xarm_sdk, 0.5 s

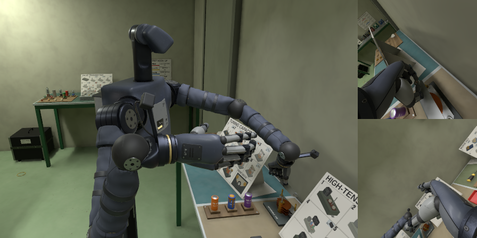R 423 -316 510, 32 95 -4, 95 -32 -1, 96, tips 15 -12 123, 21 106 124, 4 106 125, -13 107 122, -28 104 102. L 614 172 116, 10 -1 -99, 28 -96 4, 4, tips 18 -32 106, 19 -59 109, 7 -44 67, -10 -42 59, -22 -41 54. Base. Camera 489 -832 711, -32 89 -32, 94 33 0
right.set_servo_cartesian([423.5, -316.0, 510.0, -158.6, -87.7, 49.8])
right.set_gripper_position(850)
right.move_thumb(14.9, -12.0, 123.1)
right.move_index(21.1, 105.6, 124.2)
right.move_middle(3.9, 106.3, 125.3)
right.move_ring(-12.5, 106.7, 121.6)
right.move_little(-28.1, 104.4, 102.2)
left.set_servo_cartesian([613.5, 171.5, 115.7, 177.8, -5.5, 16.7])
left.set_gripper_position(39)
left.move_thumb(17.7, -32.1, 106.4)
left.move_index(18.6, -59.3, 108.5)
left.move_middle(6.6, -43.8, 67.2)
left.move_ring(-9.9, -42.0, 59.1)
left.move_little(-21.8, -40.6, 53.8)
base.move(0.0, 0.0, 0.0)

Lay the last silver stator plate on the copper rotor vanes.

right.set_servo_cartesian([423.1, -315.2, 510.2, -159.1, -87.7, 50.3])
left.set_servo_cartesian([613.3, 171.4, 111.6, 177.9, -5.7, 16.8])
left.set_gripper_position(5)
left.move_thumb(18.1, -33.6, 105.4)
left.move_index(19.2, -55.5, 106.6)
left.move_middle(6.7, -43.8, 67.3)
left.move_ring(-10.0, -42.1, 58.7)
left.move_little(-21.6, -40.6, 53.9)
